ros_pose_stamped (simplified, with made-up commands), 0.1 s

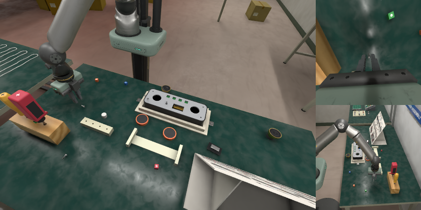R 577 11 43, 0 1 -100, -99 10 1, 16. Base. Camera 888 486 550, -63 -18 -76, -34 94 6
pose: {position: {x: 0.5766, y: 0.0113, z: 0.0430}, orientation: {x: -0.669, y: 0.743, z: 0.006, w: 0.002}}
gripper: {position: 0.0157}
base: {forward: 0.0000, left: 0.0000, turn_left: 0.000}

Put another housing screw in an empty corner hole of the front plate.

pose: {position: {x: 0.5766, y: 0.0114, z: 0.0370}, orientation: {x: -0.670, y: 0.743, z: 0.000, w: -0.001}}
base: {forward: 0.0000, left: -0.0002, turn_left: 0.000}
